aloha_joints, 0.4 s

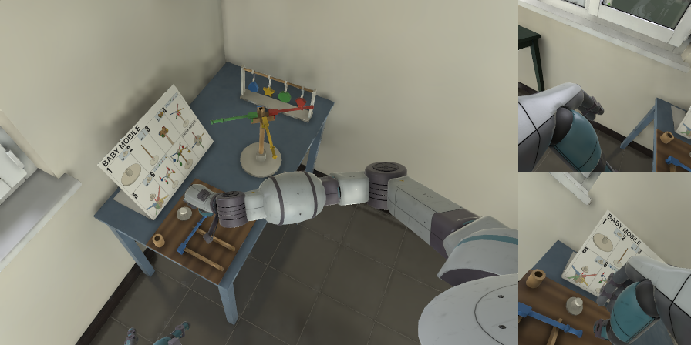R joints 61 31 -64 100 8 -73 57, 764 -74 165, 20 -13 -97, 98 7 20, 23, tips 22 36 153, 34 80 154, 9 80 154. L joints 3 29 -1 135 13 -73 90, 547 262 223, 43 -54 -72, -63 -75 19, 119, tips 21 14 152, 30 -130 154, 6 -130 154. Torso joints 528. Base. Camera 248 224 1251, 36 -41 -84, -73 -68 2
[0.053, 0.511, -0.012, 2.351, 0.232, -1.278, 1.572, 1.00, 0.021, 0.014, 0.152, 0.030, -0.130, 0.154, 0.006, -0.130, 0.154, 1.056, 0.549, -1.120, 1.740, 0.147, -1.269, 0.999, 0.19, 0.022, 0.036, 0.153, 0.034, 0.080, 0.154, 0.009, 0.080, 0.154, 0.528, 0.000, 0.000, 0.000]

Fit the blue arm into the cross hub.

[0.051, 0.511, -0.012, 2.351, 0.233, -1.276, 1.572, 1.00, 0.021, 0.013, 0.152, 0.030, -0.130, 0.154, 0.006, -0.130, 0.154, 1.102, 0.393, -1.183, 1.562, 0.308, -1.254, 0.838, 0.19, 0.022, 0.036, 0.153, 0.034, 0.080, 0.154, 0.009, 0.079, 0.154, 0.528, 0.000, 0.000, 0.000]
